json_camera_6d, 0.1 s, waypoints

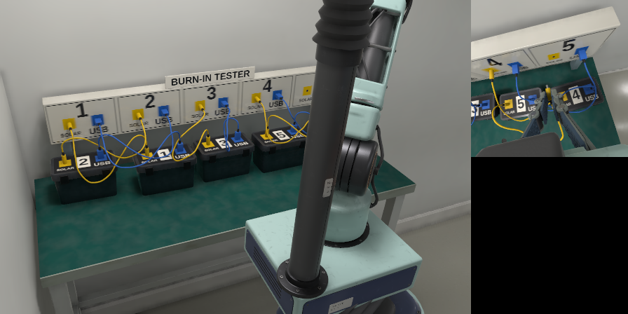R 275 -210 1429, -23 58 78, 89 -20 41, 10. Camera 795, 4 -85 -52
{"arm": {"position": [0.275, -0.210, 1.429], "rotation": [-0.391, -0.794, 0.466, 0.890, -0.197, 0.411], "gripper": 0.010}}

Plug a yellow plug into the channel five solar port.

{"arm": {"position": [0.282, -0.217, 1.468], "rotation": [-0.324, -0.810, 0.488, 0.927, -0.169, 0.335], "gripper": 0.000}}
